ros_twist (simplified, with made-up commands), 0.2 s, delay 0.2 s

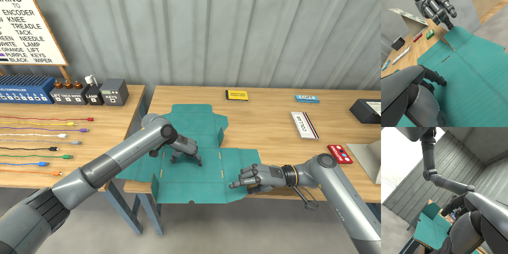R 396 -169 65, 4 69 -73, 2 72 69, 48, tips 18 3 124, 27 90 125, 6 44 75, -13 40 67. L 529 12 16, 1 -2 -100, 2 100 -2, 65, tips 17 10 122, 28 -99 125, 6 -44 75, -13 -40 67. Base. Head 0 46. Camera 128 0 627, 70 0 -72, 0 -100 0

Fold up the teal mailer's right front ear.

right_twist: {linear: {x: 0.003, y: 0.031, z: 0.036}, angular: {x: -0.08, y: -0.01, z: 0.00}}
right_gripper: {position: 0.046}
right_thumb: {thumb_x: 0.000, thumb_y: 0.000, thumb_z: 0.000}
right_index: {index_x: 0.000, index_y: 0.000, index_z: 0.000}
right_middle: {middle_x: 0.000, middle_y: 0.000, middle_z: 0.000}
right_ring: {ring_x: 0.000, ring_y: 0.000, ring_z: 0.000}
left_twist: {linear: {x: 0.000, y: 0.000, z: 0.000}, angular: {x: 0.00, y: 0.00, z: 0.00}}
left_gripper: {position: 0.050}
left_thumb: {thumb_x: 0.000, thumb_y: 0.000, thumb_z: 0.000}
left_index: {index_x: 0.000, index_y: 0.000, index_z: 0.000}
left_middle: {middle_x: 0.000, middle_y: 0.000, middle_z: 0.000}
left_ring: {ring_x: 0.000, ring_y: 0.000, ring_z: 0.000}
cmd_vel: {linear: {x: 0.000, y: 0.000}, angular: {z: 0.00}}
head: {pan: 0.00, tilt: 0.00}
